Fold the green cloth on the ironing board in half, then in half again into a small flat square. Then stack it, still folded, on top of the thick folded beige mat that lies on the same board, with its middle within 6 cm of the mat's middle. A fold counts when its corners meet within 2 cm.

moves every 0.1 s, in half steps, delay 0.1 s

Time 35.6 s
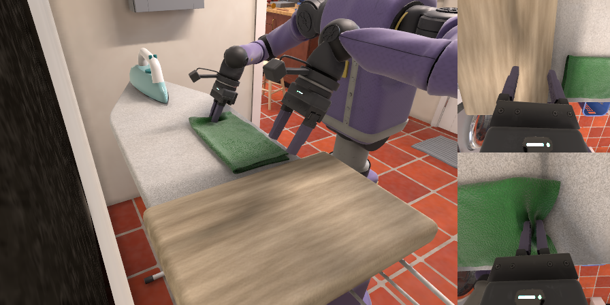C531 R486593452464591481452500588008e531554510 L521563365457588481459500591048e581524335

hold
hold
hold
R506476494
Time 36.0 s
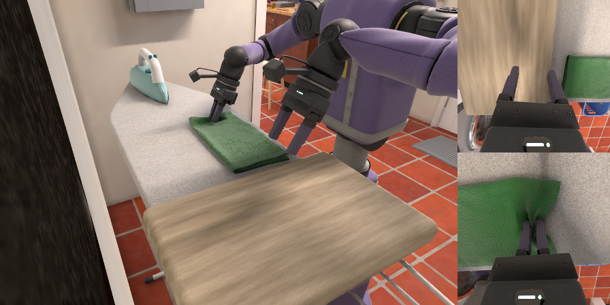C531 R486593452464591481452500588008e531553510 L521563365457588481459500591048e581524335

R511450485
R515436475502500501500
R518430466504500501500
R524430453506500502500e441508444
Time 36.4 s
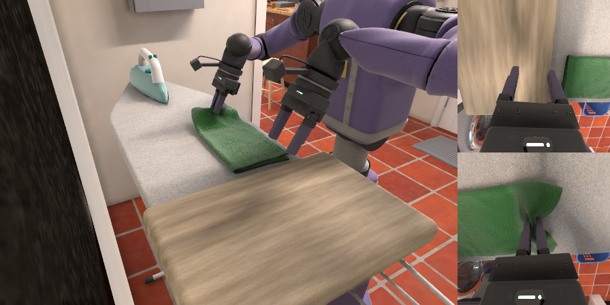C531 R488582448464591482452499588008e527553508 L521563365457588481459500591048e581524335

R530436441506500502500e427502427
R534444431506500500500e422494411
R536454425506500500500e424472405
R541476421507500504500e434454408
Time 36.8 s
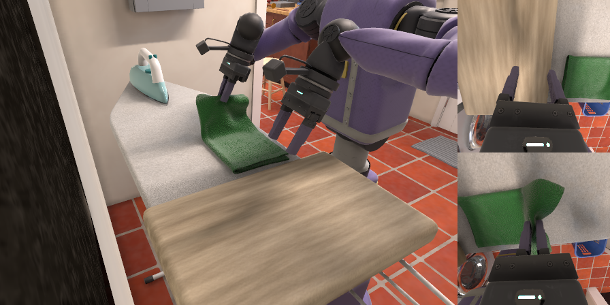C531 R494569435463592486453494588008e513553493 L521563365457588480459500591048e581524335

R544500420506500506500e446452408
R545524422504498506500e467472411
R543542430504498508500e482488416
R536546444502500507500e492490430
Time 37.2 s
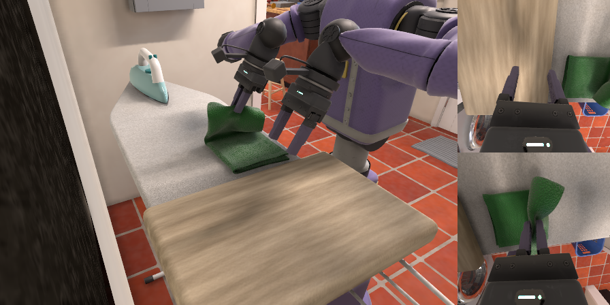C531 R502570420459591491453488587008e501545473 L521563365457588481459500591048e581524335

R527542456501500504500e497490446
R522540467501498503500e499492458
R517540474501498503500e501496466
R513538479e501494473
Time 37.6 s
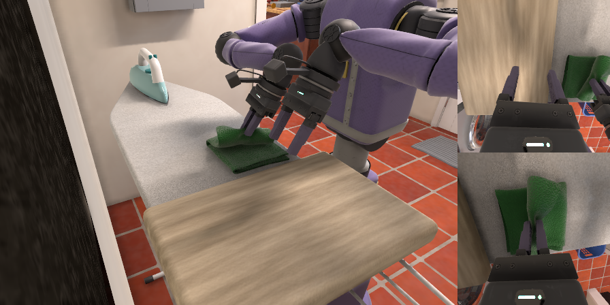C531 R508580409455589493453483587008e500543460 L522563365457588481459500591048e582524335

R512534483500500500500e502496475
R509520492e503498484
R504506499
hold
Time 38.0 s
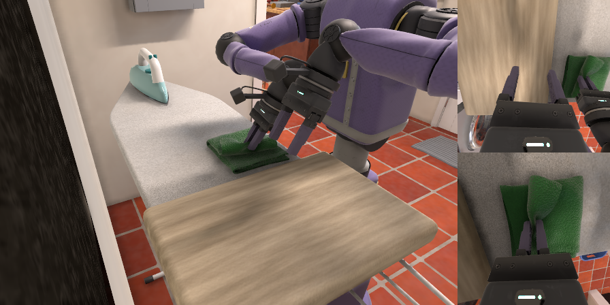C531 R510587405454589493453483587008e501542455 L521563365457588481459500591048e582524335

R501500503
R501500503500500500540
hold
hold
hold
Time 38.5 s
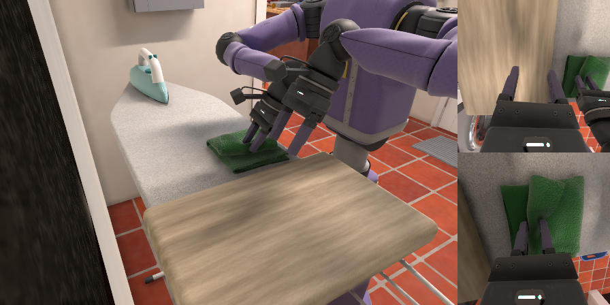C531 R510588405454589493453483587027e501542455 L521563365457588481459500591048e582524335

hold
hold
hold
hold
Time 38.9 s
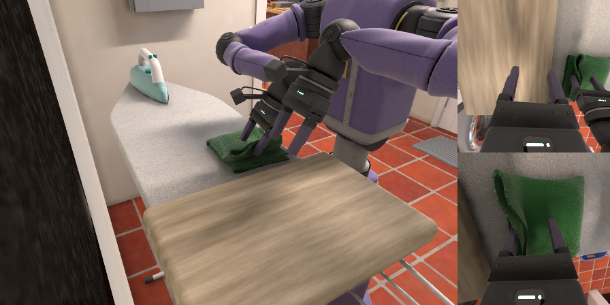C531 R510588405454589493453483587048e501542455 L521563365457588481459500591048e582524335

hold
hold
R501496503
R506476502499500497500e493476496
R509454503497500495500e487448494
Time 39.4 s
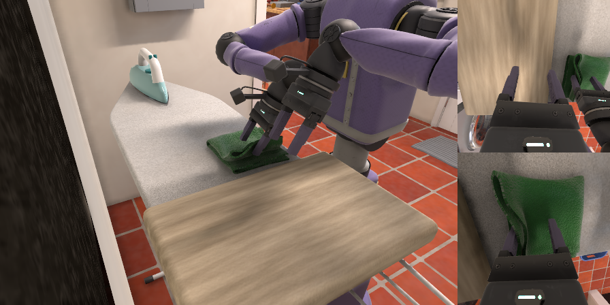C531 R510587405454589493453483587048e501542455 L521563365457588481459500591048e582524335

R504442512497502495500e486434504 L499498508
R495440521496504494500e489432521 L497500520500498500500
R473448544494508494500e490446560 L491502539
R451456566493510496500e494464599 L485504556500498500500
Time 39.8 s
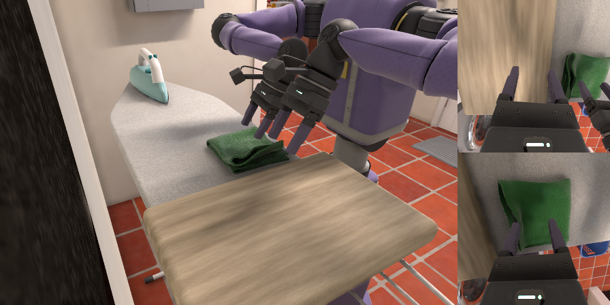C531 R510576407457590491454486588048e498529456 L521563366457588481458500591048e580524335

R440462577491512497500e506476614 L484504566500498500500
R437464580491512497500 L483504568500498500500
R439464581492514499500 L484506566500498500500
R445468583494514500500 L486508567500498500500
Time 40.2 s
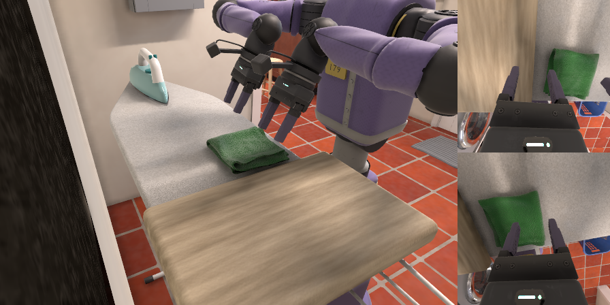C531 R498567422460591489461494592048e499523480 L517565379458588480457500590048e566525341

R452470587494516500500 L490510568500498500500
R454472592495518503500 L490512568500498500500
R461476597496520505500 L490516568502498501500
R469480599498522506500 L492518567502498501500e457508557
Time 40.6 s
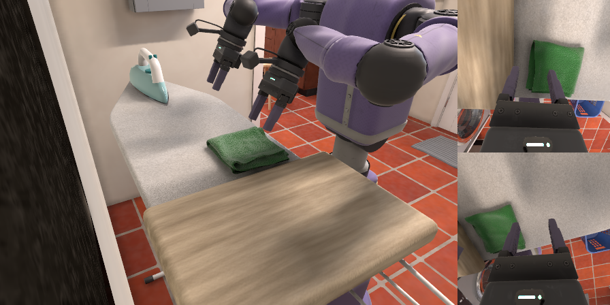C531 R488562439459590488470499595048e510523502 L514567393458588479456501590048e552527352

R476480602498522506500 L495518566e461494559
R480484605500522506500 L495520566501498503500e464488557
R481486606501524504500 L495522564
R483484602501524504500 L494520561500498500500
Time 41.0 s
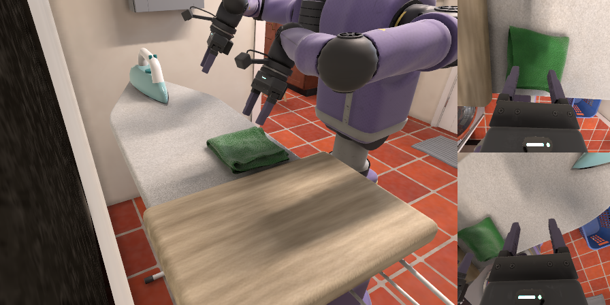C531 R480557464454588494487500599048e527523516 L511572410458588478454500589048e543527365

R487486584502518507500 L495516551
R492490563503514505500 L498512537
R497492533 L502506520502500501500
R501496509 L503500505
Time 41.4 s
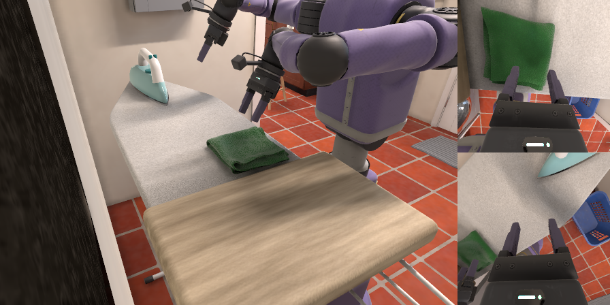C531 R476555482450587500501500600048e538524522 L510575421459588477453501588048e538529377

R502498501500502500500
hold
L505500497500500500480
L520504485
